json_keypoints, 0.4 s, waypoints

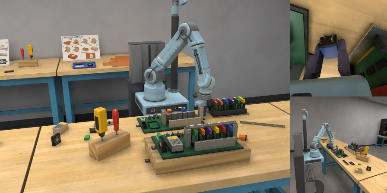R 433 208 14, 1 0 -100, -50 87 -1, 27. Base. Camera 1901 -507 686, -92 22 -33, 24 97 -2
{"arm": {"points": [432.8, 208.3, 134.0, 445.1, 187.6, 14.2, 421.8, 228.1, 13.9]}, "base": [0.0, 0.0, 0.000]}

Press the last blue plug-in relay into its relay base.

{"arm": {"points": [433.3, 209.2, 156.0, 439.0, 200.0, 36.1, 429.0, 217.3, 36.0]}}
